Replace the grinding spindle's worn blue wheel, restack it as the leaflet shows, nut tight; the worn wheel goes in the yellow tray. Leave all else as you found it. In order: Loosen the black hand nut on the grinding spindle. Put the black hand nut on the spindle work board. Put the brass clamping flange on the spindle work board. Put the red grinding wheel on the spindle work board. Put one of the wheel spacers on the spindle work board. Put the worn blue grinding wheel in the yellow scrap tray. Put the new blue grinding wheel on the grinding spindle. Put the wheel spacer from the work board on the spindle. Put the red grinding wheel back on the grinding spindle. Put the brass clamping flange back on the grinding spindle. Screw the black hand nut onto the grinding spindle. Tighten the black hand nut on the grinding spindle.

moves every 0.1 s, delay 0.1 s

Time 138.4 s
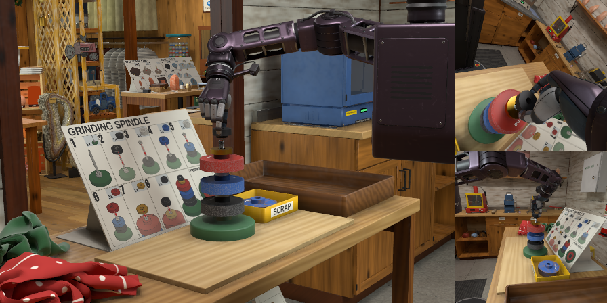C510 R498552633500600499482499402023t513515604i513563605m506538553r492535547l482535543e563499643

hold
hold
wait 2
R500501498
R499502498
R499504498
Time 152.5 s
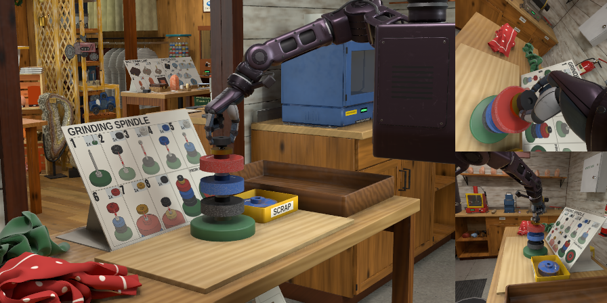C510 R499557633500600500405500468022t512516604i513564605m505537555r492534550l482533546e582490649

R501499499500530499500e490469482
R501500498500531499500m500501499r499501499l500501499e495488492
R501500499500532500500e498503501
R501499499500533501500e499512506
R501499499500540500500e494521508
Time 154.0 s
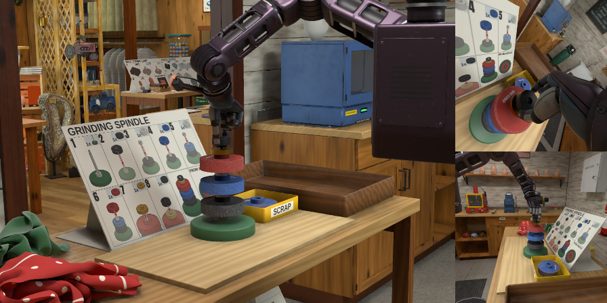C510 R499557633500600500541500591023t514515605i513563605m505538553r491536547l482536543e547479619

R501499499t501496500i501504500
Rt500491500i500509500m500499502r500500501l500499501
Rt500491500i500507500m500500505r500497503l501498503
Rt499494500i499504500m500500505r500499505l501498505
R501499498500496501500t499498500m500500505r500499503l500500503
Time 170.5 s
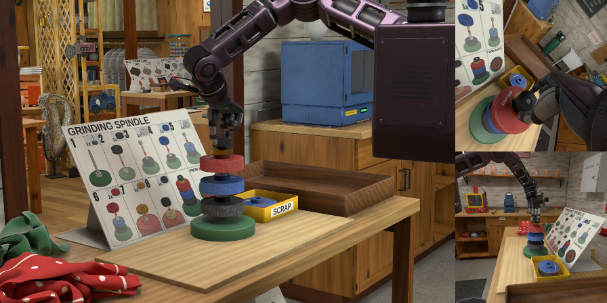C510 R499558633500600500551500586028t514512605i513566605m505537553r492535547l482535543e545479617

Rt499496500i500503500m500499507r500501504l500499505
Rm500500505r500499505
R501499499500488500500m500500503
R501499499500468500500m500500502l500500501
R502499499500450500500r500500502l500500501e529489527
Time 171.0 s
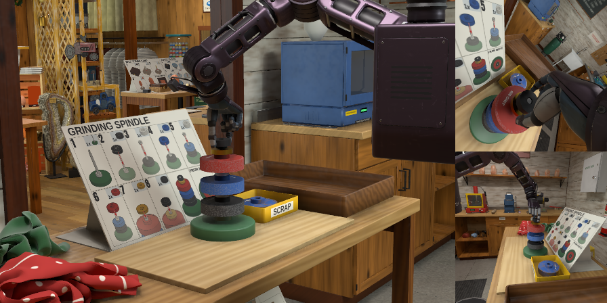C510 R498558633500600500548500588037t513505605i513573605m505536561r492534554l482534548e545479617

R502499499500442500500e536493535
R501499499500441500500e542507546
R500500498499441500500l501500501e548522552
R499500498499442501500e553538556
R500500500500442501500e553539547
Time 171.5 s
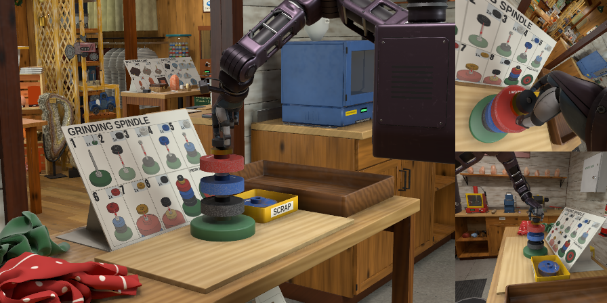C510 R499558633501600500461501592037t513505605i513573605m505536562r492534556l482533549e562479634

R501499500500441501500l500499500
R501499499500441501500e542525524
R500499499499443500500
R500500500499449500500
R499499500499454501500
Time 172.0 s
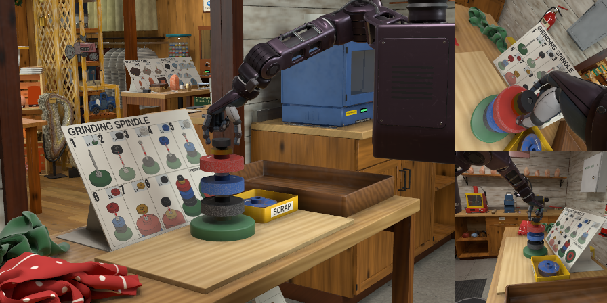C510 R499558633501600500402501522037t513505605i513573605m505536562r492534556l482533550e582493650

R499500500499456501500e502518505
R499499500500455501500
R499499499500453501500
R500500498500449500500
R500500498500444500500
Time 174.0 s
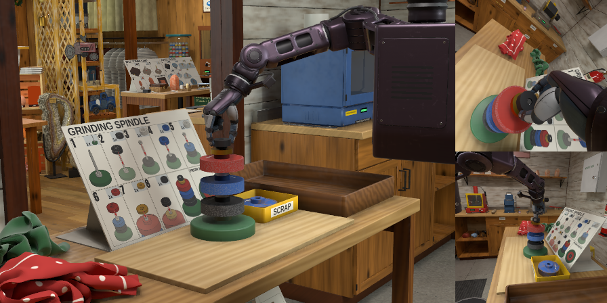C510 R498558633501600501410501456022t512515604i512563605m506536556r492533551l482533546e581495650

R501500499500530500500
R502500499500530500500e489466481
R502500499500531500500m500501499r500501498l500501499e493484490
R502500499500533500500e499503501
R502499499500533500500e499514506
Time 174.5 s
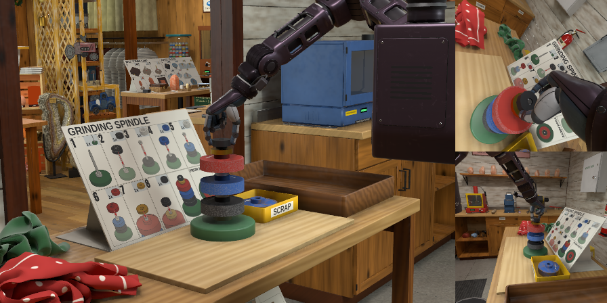C510 R498558633501600500400501506022t512515604i512563605m506537553r492534549l482534544e578479643

R501500499501539500500e494522508
R501500499501549500500e484527506
R501499499501559500500t502516497m500501500r500501499
R502500498500563500500e457501479
R501500498500564499500e449481461
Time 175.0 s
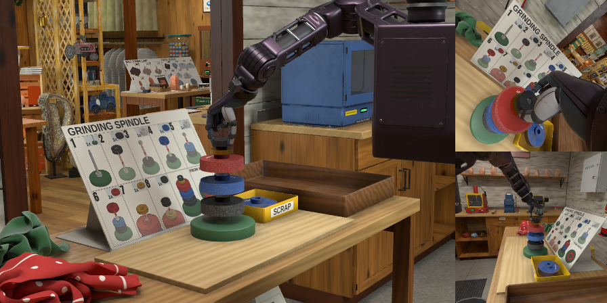C510 R499558633500600499428500570023t513515605i512563605m506537553r492535548l482535543e573487644

R502500498501563499500e448472449
R502499498501564499500e451482449
R502500498501564499500e456492451
R501499498500552500500t499509498i501490498e465499459
R501499498501531500500t499500500i500501500
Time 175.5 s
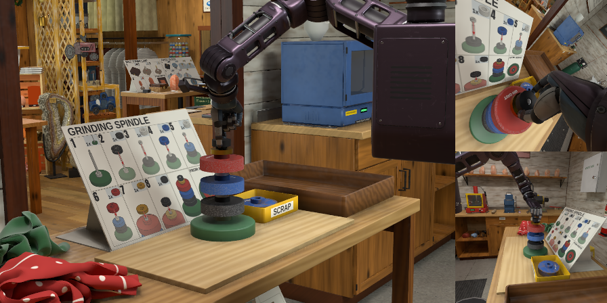C510 R499558633500600499525500597023t514515605i512562605m505538553r492535547l482535543e550479624

R501499497501513500500t500498500i500503500e491500487
R501499498500503500500t501496500i500504500
Rt500491500i500509500m500499502r500500501l500500501
Rt499493500m500499505r500499505l500499503
Ri500505500r500500504
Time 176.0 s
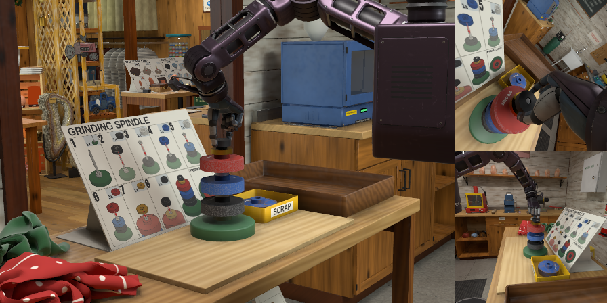C510 R499558633500600500551500586031t514510605i512568605m505538553r492535547l482535543e545479616

R500500498500496500500m500500505r500499503l500499504
R501500499500479500500m500500505r500500502
R501500499500460500500l500500502e521489518
R502499499500448500500t500501500r500500502l500500501e531492531
R501499499500444500500l500500501e536497536
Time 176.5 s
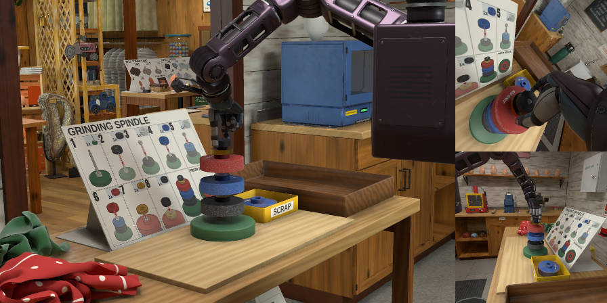C510 R499558633500600500528500596038t513505605i512573605m505537561r492534552l482533548e548477619

R501499499500443500500r500499503l501499502e542509544
R500500497500443501500e548525551
R500500498499444501500e552540554
R500500500500444501500e550538544
R501500501500444501500e546534533
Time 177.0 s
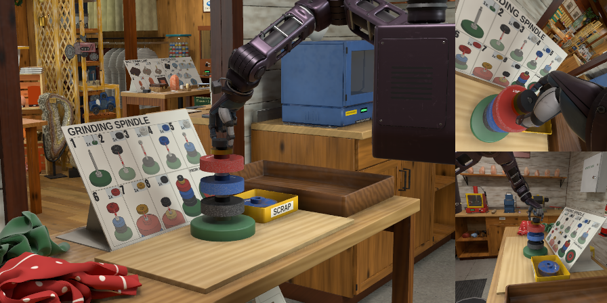C510 R499558633501600500440501580037t513506605i512573605m505537562r492533556l482532550e568484640

R500500499500445501500
R500500499500449500500
R500499499500453500500
R500500500499456500500
R499500500499457501500
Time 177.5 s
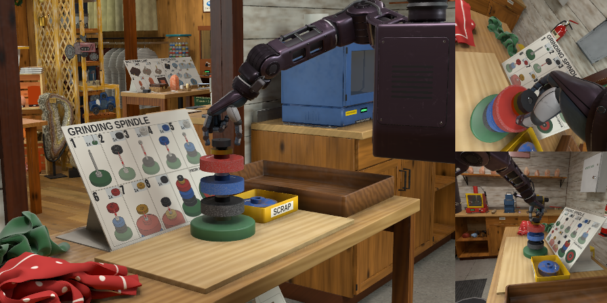C510 R499558633501600501400501506037t513506605i512573605m505537562r492533556l482532550e583493650

R499500500499457501500
R499500499500454500500
R500500499500449500500e477525497
R500500498500444500500
R499500497500443501500t500501500i501498500
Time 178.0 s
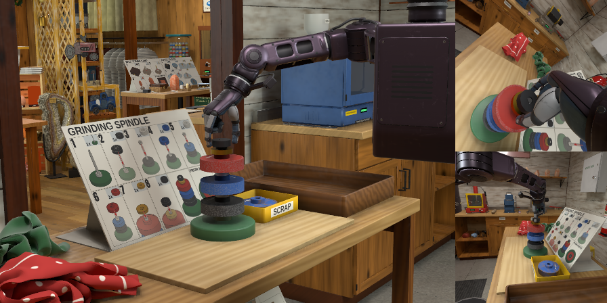C510 R499558634501600500422501438037t513506605i512573605m505537562r492533556l482532550e580505652

R499499497500458501500t500504500i501495500
R500500498500481500500i500495500
Rt500504500i500495500
Rt500504500i500495500
R501499499501501500500t500504500i500495500
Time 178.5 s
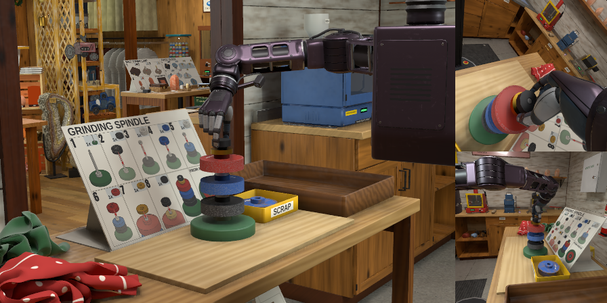C510 R498558633500600499466499406031t513509605i513568605m505537562r492533556l482532550e569510648

Rt500504500i499500500
Rt500504500i500501500
R500500499500502500500t499501500i500498500
R500500499500505500500t500516497i502482497m500500499r500501498l500501499
R500499498500511500500t502530491i504468490m500500497r500500497l500500498
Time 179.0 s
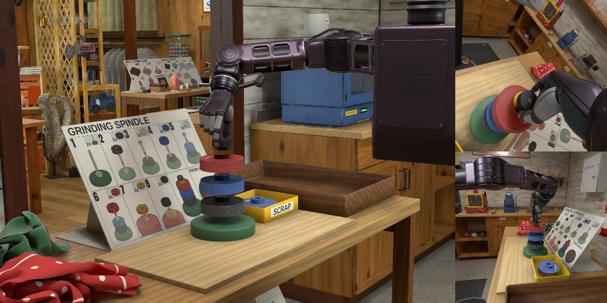C510 R499558634500600500464500407026t513514605i512567605m505537562r492533556l482532550e569510648

R500499498500521500500t504538485i506462484e518492507
R501499499500529500500m500500497r500500498l500500498
R501499499500534500500t505539484i506462484m500500497r500500498l501500498
R500499499500535500500r500500498
R500499499500535501500m500500497r500500498l500500498
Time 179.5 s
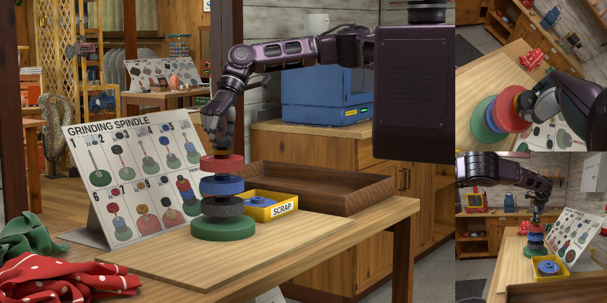C510 R499558633500600500434500424021t513516604i512564605m506537558r492534552l482533547e577507651

R500499499500535501500e516480502
R500499499500536500500i506462483m500500498r499500498l500500498
R500499498500534500500m500500498r499500498
R500499498500530500500e503483497
R500499498499525500500
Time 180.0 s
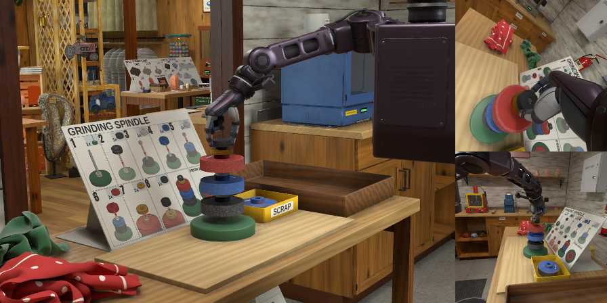C510 R499558634500600500404500472021t513517604i513564605m506537554r492533549l482533545e584497651

R500499499499523500500m500501499r500501499l500501499
R500499499500522500500
R500499499500522500500
R500499499500523500500
R500499499500523500500
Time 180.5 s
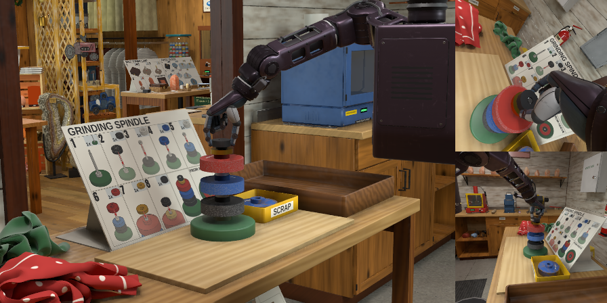C510 R499558633500600500401500510022t512517604i514564605m506538553r492534548l482534544e583493650

R500499499501523500500
R500499499500522500500
R500499499500522500500t507538483r500501499l500501499
R500499499500522500500
R501499499501523500500e486496494
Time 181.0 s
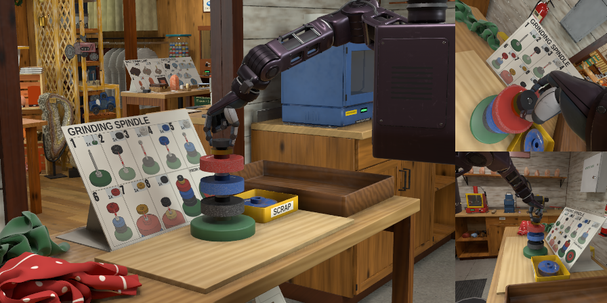C510 R499558633500600500411500545022t510517604i514563605m506538553r492534548l482534543e579492649

R501499499500523500500t510538483r500501499
R501499499500522500500
R500499499500522500500e482491489
R500499499500521499500t513538483
R500499499501517499500
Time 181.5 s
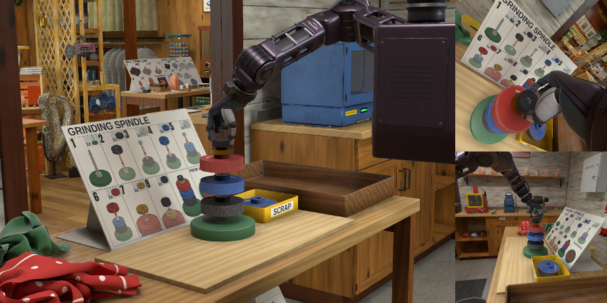C510 R499559633499600499432500573021t507517604i515563605m506538553r492536547l482535543e572491645

R501499499500512500500t515539483i503463484
R501499499500509500500
R501499499500508500500t517539483
R500499498500508499500e492494494
R500499498500508500500
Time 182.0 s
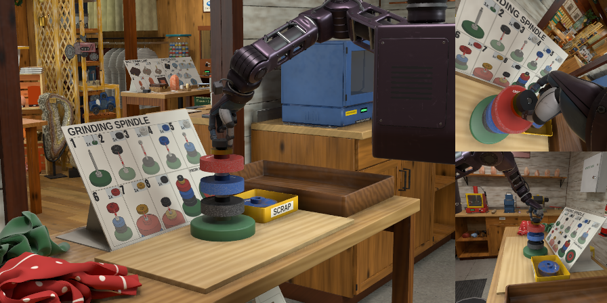C510 R499559634500600500448500585021t508517604i515563605m506538553r492536547l482535543e568489643

R500499498500508500500t517539482i504463484e491490491
R500499498500509500500
R500499498500509500500e491491490
R500499498500500500500t518539482i505464485e501500501
hold
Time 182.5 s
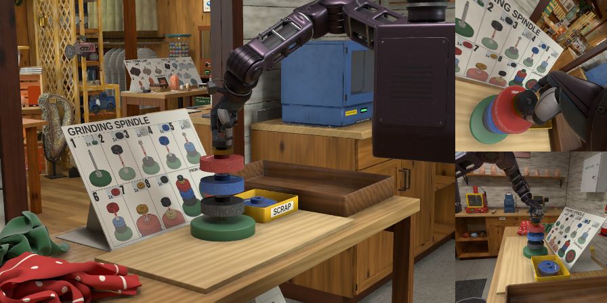C510 R499559633500600499458500591021t508517604i514563605m506538553r492536547l482535543e565486640

hold
hold
hold
R500499498t515537485i505465486
R500498498t509517496i501484496
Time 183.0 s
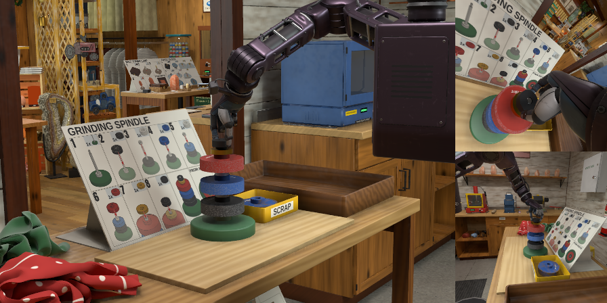C510 R499559634500600500454500589022t509516604i513563605m506538553r492536547l482535543e566486640

Rt500499500i500501500
R500497498t500497500i500503500
Rt501496500i500504500
R501496499t502486499i499512500m500499503r500499503l500499502
R501492499t503486499i499515500m500500505l500499504
R501486499t503494500i500506500m500500505r500499506l501498503
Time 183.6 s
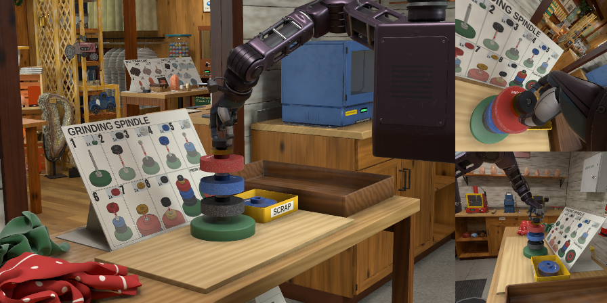C510 R499557633500600500455500589036t510507604i513573605m506537554r492535548l482534544e565486640

R502474498t502493501i500506500m500500505r500499503l501499505e508483496
R506465499500499500500t501496501i500502500m500499504e514472493
R516466499501493500500m500499504r500500502e526473499
R528475501501486500500e540484509
R539486503500481499500r500500502l500500501e552499519
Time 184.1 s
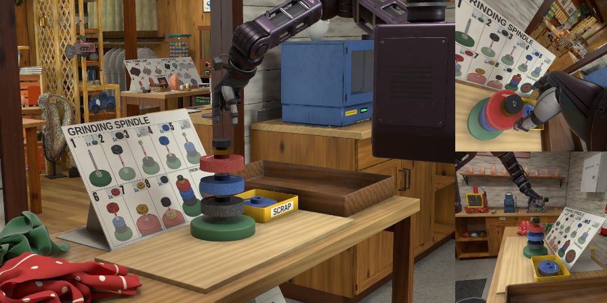C510 R502545633499600500450500587048t512498605i513581605m506537562r492534553l482533549e571478639

R543492505500480499500r500500502e557509522
R543495504500480499500e559513520
R540495502500482500500
R532496500500486500500
R522497500500490500500
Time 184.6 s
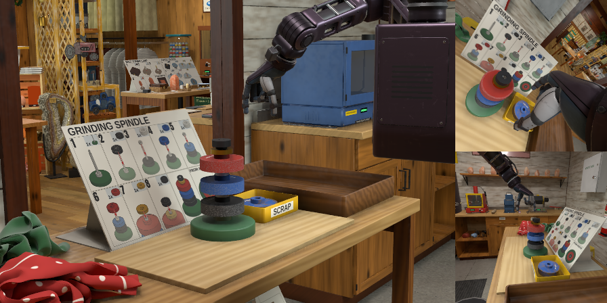C510 R522541636499600500426499567048t512498605i513581605m506537562r492534555l482533550e597480648

R511499499500494499500
hold
hold
hold
hold
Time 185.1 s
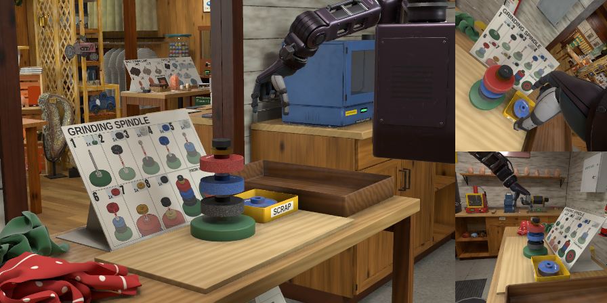C510 R526541636500600500421500562048t512498605i513581605m506537562r492534555l482533550e606483649

hold
hold
hold
hold
hold
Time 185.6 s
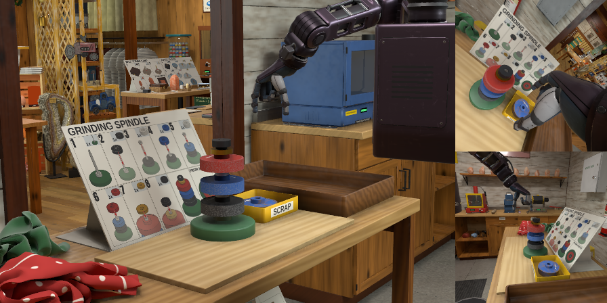C510 R526541636500600500421500562048t512498605i513581605m506537562r492534555l482533550e605483649

hold
hold
hold
hold
hold
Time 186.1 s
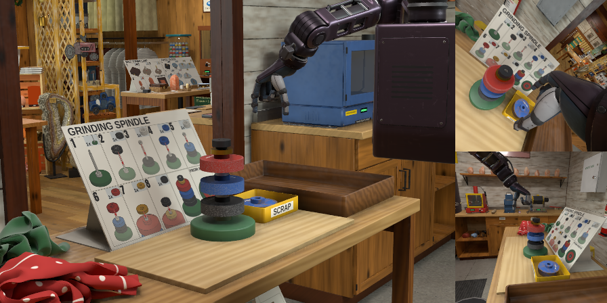C510 R526541636500600500421500562048t512498605i513581605m506537562r492534555l482533550e605483649

done
